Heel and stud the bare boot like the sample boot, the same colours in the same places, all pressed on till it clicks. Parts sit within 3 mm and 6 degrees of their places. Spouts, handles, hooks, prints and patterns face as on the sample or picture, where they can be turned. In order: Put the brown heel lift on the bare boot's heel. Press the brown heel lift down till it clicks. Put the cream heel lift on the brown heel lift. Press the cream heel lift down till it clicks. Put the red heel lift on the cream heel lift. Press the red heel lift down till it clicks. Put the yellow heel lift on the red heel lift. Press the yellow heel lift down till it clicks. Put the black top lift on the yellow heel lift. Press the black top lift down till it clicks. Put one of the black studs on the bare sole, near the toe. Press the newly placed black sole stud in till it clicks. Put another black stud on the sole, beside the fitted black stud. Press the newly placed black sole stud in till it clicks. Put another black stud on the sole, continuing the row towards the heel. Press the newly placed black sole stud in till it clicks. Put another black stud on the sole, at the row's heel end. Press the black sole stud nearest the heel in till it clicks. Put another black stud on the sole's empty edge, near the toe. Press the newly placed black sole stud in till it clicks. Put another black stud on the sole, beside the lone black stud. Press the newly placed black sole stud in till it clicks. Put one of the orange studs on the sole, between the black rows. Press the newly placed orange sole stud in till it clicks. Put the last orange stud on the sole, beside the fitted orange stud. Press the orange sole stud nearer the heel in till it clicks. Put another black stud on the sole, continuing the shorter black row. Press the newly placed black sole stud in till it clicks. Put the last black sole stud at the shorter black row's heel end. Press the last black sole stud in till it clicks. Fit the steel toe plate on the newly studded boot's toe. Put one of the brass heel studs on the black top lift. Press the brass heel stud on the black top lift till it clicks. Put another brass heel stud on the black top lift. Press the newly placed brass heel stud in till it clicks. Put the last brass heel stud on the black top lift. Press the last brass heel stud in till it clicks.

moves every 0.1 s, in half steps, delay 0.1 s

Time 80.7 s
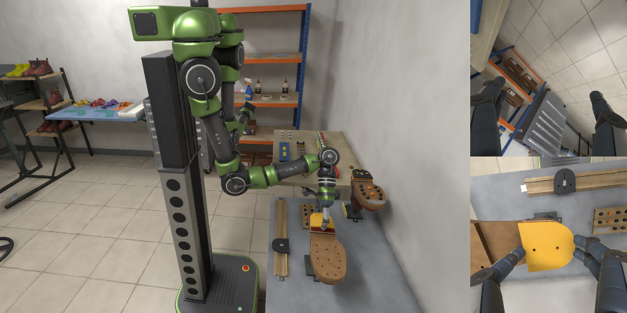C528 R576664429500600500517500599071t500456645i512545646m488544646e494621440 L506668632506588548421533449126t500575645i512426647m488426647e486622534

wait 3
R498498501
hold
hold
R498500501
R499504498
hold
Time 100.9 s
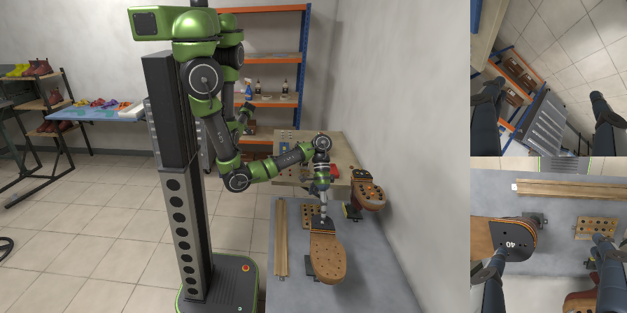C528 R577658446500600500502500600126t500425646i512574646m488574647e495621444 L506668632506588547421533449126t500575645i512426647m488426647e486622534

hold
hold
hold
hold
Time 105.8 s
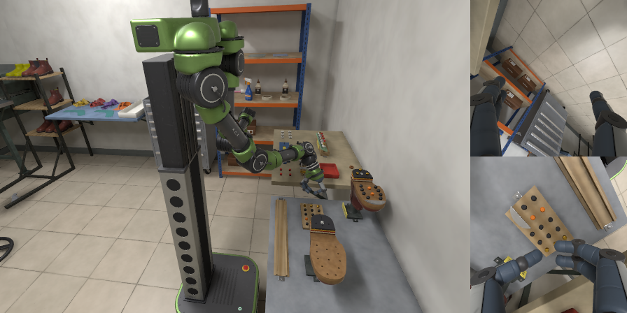C528 R592696507500600500426500568017t500483630i512516631m488516630e512619468 L506679632506588547420533449126t500575645i512426647m488426647e486632534

R497550499e500552500 L496550497e500554500
R497550499e500552500 L496550497e500554500
R497552499e503552501 L497552499e500554500
R499550498e503552501 L497550499e501554502
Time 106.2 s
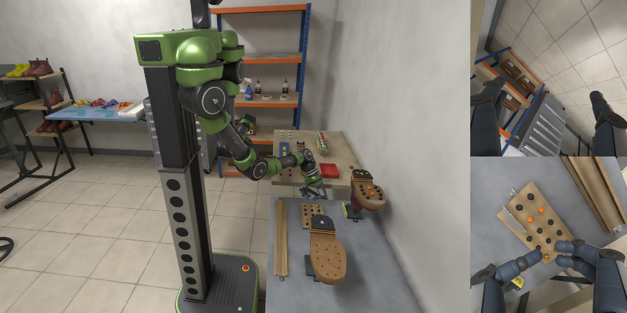C528 R591704507500600500426500568017t500483630i512516631m488516630e511628468 L506688632506588547421533449126t500575645i512426647m488426647e486640534

R499550498e502552499 L497550499e501554502
R499548498e500554500 L497548499e501554502
R497542499e499556498 L499542498e501554502
R497528499e499544498 L499528498e501544502
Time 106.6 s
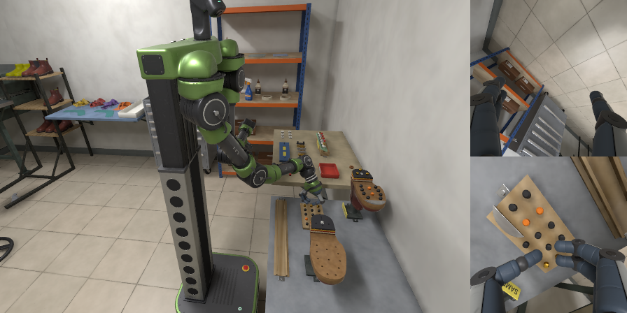C528 R592713507500600500426500568017t500483630i512516631m488516630e511637468 L506697632506588547421533449126t500575645i512426647m488426647e486649534

hold
hold
hold
hold
R493498503
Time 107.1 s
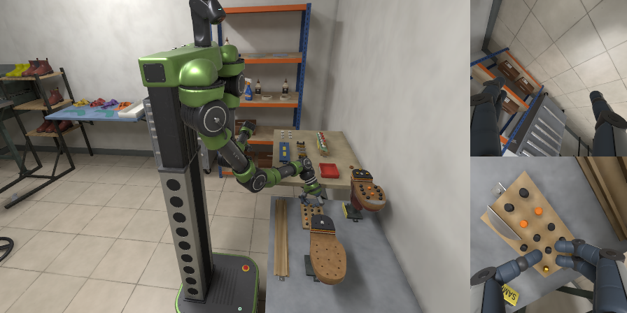C528 R592714507500600500426500568017t500483630i512516631m488516630e511640468 L506698632506588548421533449126t500575645i512426647m488426647e486652534

R487496510
R478506524
R473522531501502502500
R475534527
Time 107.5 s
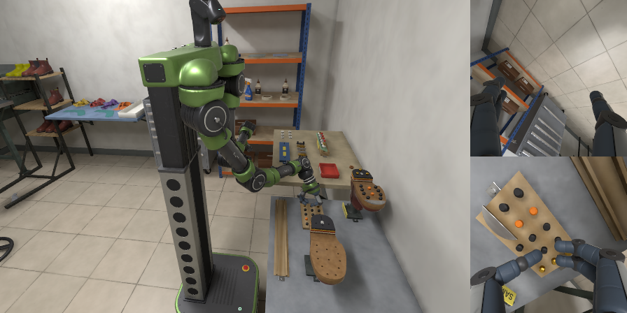C528 R589715510500600500426500568017t500483630i512516631m488516630e510640470 L506698632506588547421533449126t500575645i512426647m488426647e486652534

R484540518
R493534508
R496526502
R497516499
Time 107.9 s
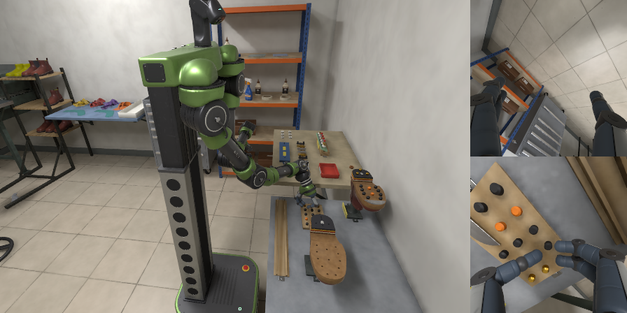C528 R587722513499600500427500568017t500483630i512516631m488516630e512638472 L506698632506588547421533449126t500575645i512426647m488426647e486652534

hold
hold
R497498499
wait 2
R500504496
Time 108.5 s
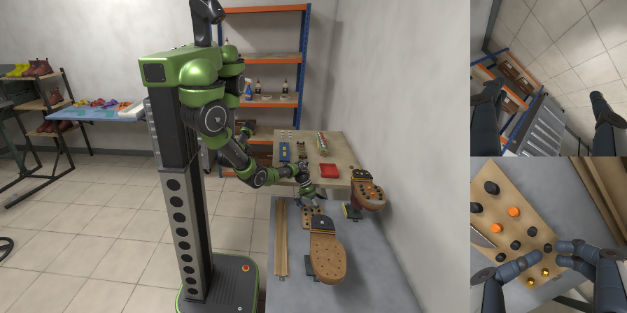C528 R587722513499600500427500568017t500483630i512516631m488516630e512638472 L506698632506588547421533449126t500575645i512426647m488426647e486652534

R502512495
R502516495
R500516496t500505500i500496500m500496500
R498514496i500495500m500495500
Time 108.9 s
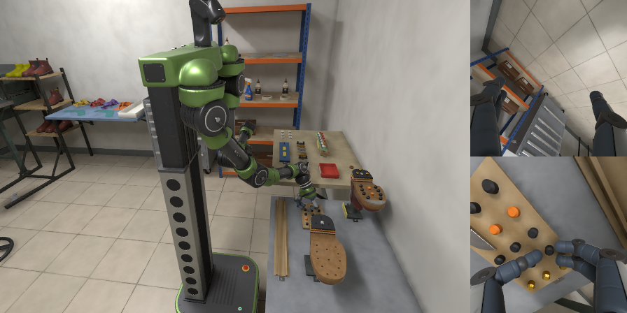C528 R588725512499600500427500568016t500483630i512516631m488516630e513637473 L506698632506588547421533449126t500575645i512426647m488426647e486652534

R499512498t500505500i500495500
R499508498t500505500i500495500m500495500
Rt500501500i500495500m500495500
Ri500495500m500500499
